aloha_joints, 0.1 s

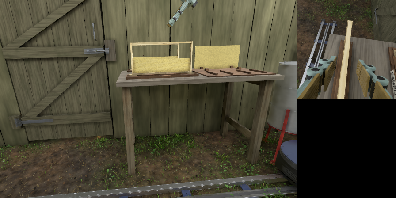R joints 42 34 79 31 35 132, 876 -618 1177, 62 -16 -77, -24 -97 0, 50. Torso joints 40. Base. Camera 1434 490 1007, -31 -90 -30, -94 33 -3
[0.725, 0.596, 1.376, 0.537, 0.606, 2.302, 0.28, 0.040, 0.000, 0.000, 0.000]

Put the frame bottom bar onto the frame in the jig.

done
